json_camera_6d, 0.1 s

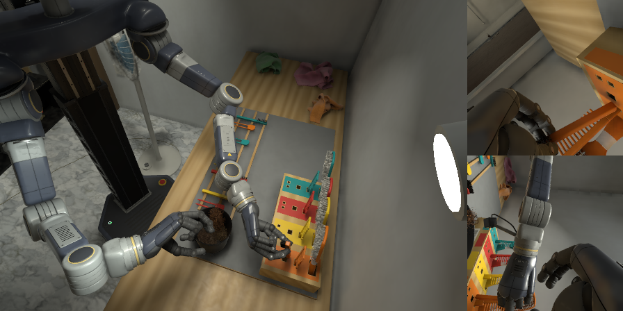R -68 193 611, 86 40 33, 30 -90 30, 34, tips 15 22 124, 23 71 125, 6 71 125, -10 41 66, -21 39 60. L 132 232 678, 92 36 -14, 38 -82 42, 6, tips 15 -36 125, 22 -58 125, 4 -57 125, -10 -40 67, -21 -39 60. Base. Camera 850, 4 -63 -78
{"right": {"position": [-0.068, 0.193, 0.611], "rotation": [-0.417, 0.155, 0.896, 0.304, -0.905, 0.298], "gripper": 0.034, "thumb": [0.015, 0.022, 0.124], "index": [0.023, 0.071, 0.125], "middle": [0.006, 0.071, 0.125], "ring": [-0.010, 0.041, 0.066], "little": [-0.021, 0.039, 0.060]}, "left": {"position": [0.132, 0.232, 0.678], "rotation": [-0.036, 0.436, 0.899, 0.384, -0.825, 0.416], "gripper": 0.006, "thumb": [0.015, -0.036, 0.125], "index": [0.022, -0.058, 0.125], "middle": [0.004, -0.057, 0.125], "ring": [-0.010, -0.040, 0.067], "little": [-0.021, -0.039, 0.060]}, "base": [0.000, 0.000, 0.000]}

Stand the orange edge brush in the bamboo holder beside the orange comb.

{"right": {"position": [-0.068, 0.193, 0.611], "rotation": [-0.418, 0.155, 0.895, 0.304, -0.905, 0.298], "gripper": 0.034, "thumb": [0.015, 0.022, 0.124], "index": [0.023, 0.071, 0.125], "middle": [0.006, 0.071, 0.125], "ring": [-0.010, 0.041, 0.065], "little": [-0.021, 0.039, 0.060]}, "left": {"position": [0.127, 0.234, 0.677], "rotation": [-0.038, 0.429, 0.903, 0.376, -0.831, 0.411], "gripper": 0.000, "thumb": [0.014, -0.049, 0.121], "index": [0.021, -0.052, 0.123], "middle": [0.005, -0.051, 0.122], "ring": [-0.010, -0.040, 0.066], "little": [-0.021, -0.039, 0.060]}, "base": [0.000, 0.000, 0.000]}
